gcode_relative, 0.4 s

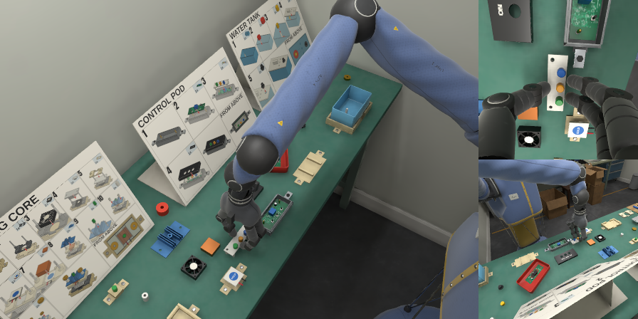R 720 103 839, 0 0 -100, -98 22 0, 23, tips 0 -24 177, 15 23 178, -15 22 178. Camera 488 703 1888, 24 -61 -75, -93 -37 0

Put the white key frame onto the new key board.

G91 G1 X0.0 Y0.0 Z0.0 A0.0 B0.0 C0.0 S13.1
M100 (thumb) 0.0 5.3 -0.1
M100 (index) 0.0 -4.7 -0.8
M100 (middle) 0.0 -5.0 -0.4
